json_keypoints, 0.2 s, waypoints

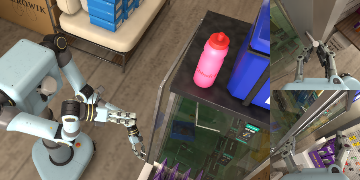R 618 -49 748, 83 49 -27, 51 -45 74, 104. L 654 55 145, 59 -48 -65, -62 -78 1, 10. Camera 821 -519 1629, -22 54 -81, 90 43 4
{"right": {"points": [518.3, -107.4, 780.6, 586.4, -21.1, 702.1, 649.2, -76.7, 793.4]}, "left": {"points": [583.6, 112.3, 222.9, 645.0, 43.0, 145.2, 664.0, 66.8, 144.8]}}

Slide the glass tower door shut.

{"right": {"points": [518.3, -107.2, 780.6, 586.3, -20.8, 702.1, 649.2, -76.3, 793.4]}, "left": {"points": [594.5, 108.8, 221.5, 664.4, 48.2, 144.4, 675.8, 64.5, 144.5]}}
